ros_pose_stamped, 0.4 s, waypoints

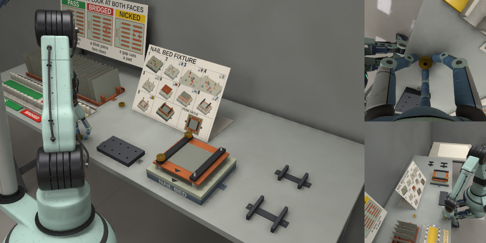R 244 336 16, 0 0 -100, 100 -7 0, 35, tips 0 -25 146, 22 13 146, -23 13 146. Base. Camera -411 -712 853, 65 51 -56, 60 -80 -4
pose: {position: {x: 0.2445, y: 0.3360, z: 0.0155}, orientation: {x: -0.731, y: -0.682, z: -0.002, w: 0.001}}
gripper: {position: 0.0351}
thumb: {thumb_x: 0.0000, thumb_y: -0.0254, thumb_z: 0.1461}
index: {index_x: 0.0218, index_y: 0.0127, index_z: 0.1464}
middle: {middle_x: -0.0225, middle_y: 0.0132, middle_z: 0.1461}
base: {forward: 0.0000, left: 0.0000, turn_left: 0.000}

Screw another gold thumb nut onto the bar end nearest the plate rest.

pose: {position: {x: 0.2444, y: 0.3367, z: 0.0155}, orientation: {x: -0.732, y: -0.681, z: -0.003, w: 0.001}}
gripper: {position: 0.0247}
thumb: {thumb_x: 0.0000, thumb_y: -0.0197, thumb_z: 0.1461}
index: {index_x: 0.0159, index_y: 0.0092, index_z: 0.1465}
middle: {middle_x: -0.0182, middle_y: 0.0104, middle_z: 0.1461}
base: {forward: -0.0002, left: 0.0005, turn_left: 0.000}
